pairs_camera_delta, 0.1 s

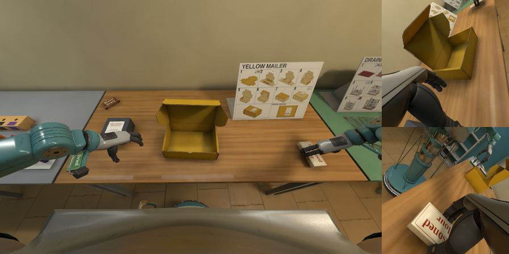R 564 126 596, 1 51 86, -100 6 -3, 53, tips 15 8 125, 21 76 125, 4 77 126. L -242 95 498, 0 58 81, -70 58 -41, 85, tips 15 4 124, 21 -97 125, 5 -97 125. Base. Head 0 55. Camera 593, 0 -58 -82

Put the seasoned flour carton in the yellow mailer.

R: position x=-2 y=-21 z=-29 rotation rx=+0.1 ry=-0.1 rz=+0.1 grip=-15 thumb thumb_x=+1 thumb_y=+13 thumb_z=-1 index index_x=+0 index_y=-9 index_z=-1 middle middle_x=+0 middle_y=-5 middle_z=-1 | L: position x=+0 y=+0 z=+0 grip=+1 thumb thumb_x=+0 thumb_y=+0 thumb_z=+0 index index_x=+0 index_y=+0 index_z=+0 middle middle_x=+0 middle_y=+0 middle_z=+0 | base forward=+0 left=+0 turn_left=+0.0
